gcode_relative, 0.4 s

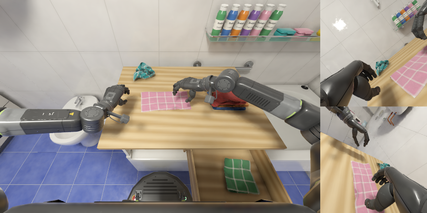R 496 -107 921, 15 21 -97, 50 83 26, 56, tips 15 11 124, 21 82 126, 4 82 126, -13 82 122, -28 85 109. L 489 171 927, 58 -12 -81, -79 17 -59, 26, tips 15 -27 125, 21 -67 125, 4 -67 125, -13 -68 122, -28 -69 109. Base. Head 0 50. Camera 91 0 1367, 61 0 -79, 0 -100 0

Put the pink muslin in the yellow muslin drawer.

T1 G91 G1 X15.1 Y19.4 Z-6.7 A-3.0 B1.9 C8.8 S55.5
T2 G91 G1 X0.2 Y0.3 Z-0.1 A0.0 B0.0 C0.0 S26.0
